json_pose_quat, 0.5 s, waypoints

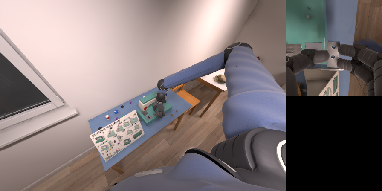R 598 -357 929, -1 2 -100, -98 -20 1, 14, tips 0 -21 160, 15 16 160, -15 16 161. Base. Head -20 45. Camera 133 -37 1745, 66 -24 -71, -34 -94 0
{"arm": {"position": [0.598, -0.357, 0.929], "rotation": [0.003, -0.773, 0.634, 0.011], "gripper": 0.014, "thumb": [0.000, -0.021, 0.160], "index": [0.015, 0.016, 0.160], "middle": [-0.015, 0.016, 0.161]}, "base": [0.000, 0.000, 0.000], "head": [-0.349, 0.784]}

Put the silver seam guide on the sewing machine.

{"arm": {"position": [0.662, -0.383, 0.853], "rotation": [0.003, -0.796, 0.605, 0.009], "gripper": 0.000, "thumb": [0.000, -0.014, 0.156], "index": [0.015, 0.010, 0.158], "middle": [-0.015, 0.010, 0.158]}}
